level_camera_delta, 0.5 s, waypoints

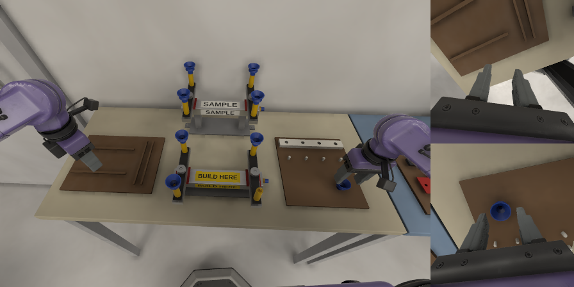R 399 543 285, -1 100 0, -100 -1 4, 50. L -338 461 295, 0 100 0, 80 0 -60, 38. Base. Camera 1464, 0 79 61, 100 0 0

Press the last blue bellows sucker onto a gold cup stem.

R502508500500500499500 L500500500 B500500500
